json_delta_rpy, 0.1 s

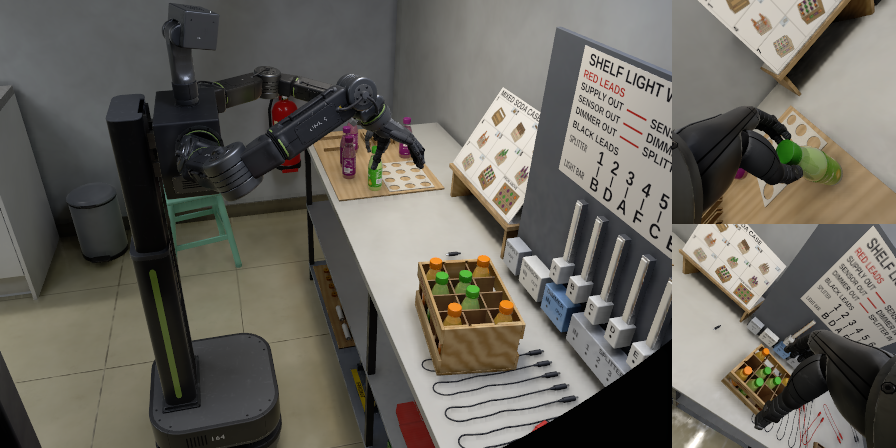R 499 -443 1251, 0 0 -100, 100 -1 0, 81, tips 13 -10 103, 18 89 104, 3 90 105, -11 90 102, -24 88 86. L 668 252 965, 0 0 -100, -98 18 0, 36, tips 13 -14 105, 20 -63 105, 6 -64 105, -8 -33 55, -18 -33 50. Base. Camera 113 -1541 1806, 19 83 -52, 97 -23 -1

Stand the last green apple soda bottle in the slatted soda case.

{"left": {"grip": 0.37, "thumb": {"thumb_x": 0.0, "thumb_y": -2.9, "thumb_z": 0.0}, "index": {"index_x": 0.0, "index_y": 2.5, "index_z": 0.0}, "middle": {"middle_x": 0.1, "middle_y": 3.4, "middle_z": 0.1}}}
